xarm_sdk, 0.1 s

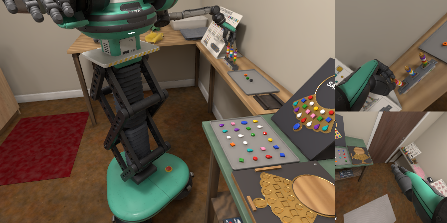R 342 -377 1263, 0 0 -100, 100 0 0, 30, tips 55 104 74, 27 143 97, 5 153 102, -18 145 97, -40 123 85. L 59 725 917, -1 0 -100, -72 -69 1, 4, tips 14 -37 124, 21 -60 126, 4 -53 124, -12 -51 122, -28 -53 109. Base. Camera 799 -507 1334, -62 57 -55, 70 72 -4
right.set_servo_cartesian([341.8, -377.4, 1263.1, -179.9, -0.2, 90.0])
right.set_gripper_position(261)
right.move_thumb(55.2, 103.7, 74.4)
right.move_index(26.6, 143.1, 97.2)
right.move_middle(4.5, 153.3, 102.2)
right.move_ring(-17.6, 144.7, 97.3)
right.move_little(-39.8, 122.6, 85.3)
left.set_servo_cartesian([58.8, 724.6, 917.3, 179.5, 0.2, -46.2])
left.set_gripper_position(38)
left.move_thumb(14.2, -36.8, 124.0)
left.move_index(21.0, -59.8, 126.0)
left.move_middle(4.0, -52.5, 123.9)
left.move_ring(-12.0, -51.0, 122.0)
left.move_little(-27.9, -52.6, 109.4)
base.move(0.0, 0.0, 0.0)

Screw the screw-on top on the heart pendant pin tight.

right.set_gripper_position(260)
right.move_thumb(55.2, 103.6, 74.4)
right.move_index(26.7, 143.2, 97.1)
right.move_middle(4.5, 153.4, 101.3)
right.move_ring(-17.8, 144.4, 97.8)
right.move_little(-39.9, 122.6, 85.3)
left.set_servo_cartesian([58.8, 725.7, 917.3, 179.6, -0.1, -63.3])
left.set_gripper_position(0)
left.move_thumb(15.8, -47.1, 120.5)
left.move_index(20.5, -49.5, 122.8)
left.move_middle(4.1, -51.5, 123.6)
left.move_ring(-12.0, -50.9, 122.0)
left.move_little(-27.8, -52.5, 109.4)
